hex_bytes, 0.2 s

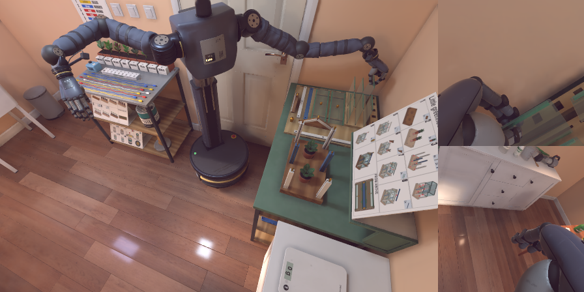R -604 555 673, 0 100 0, 44 0 -90, 96, tips 15 -12 123, 21 106 124, 4 106 125, -13 107 122, -28 104 102. L 796 755 977, 2 100 -8, -93 5 37, 0, tips 15 -40 124, 23 -53 126, 6 -53 125, -10 -41 57, -21 -40 52. Base. Camera 913, -6 79 61, 100 8 0

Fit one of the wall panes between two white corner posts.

8008008008008008000008008008008008008008008008008008008008008008008217F06AC7F3807891FFF80080080080080080080580480D8008008007FB7F37F7800800800
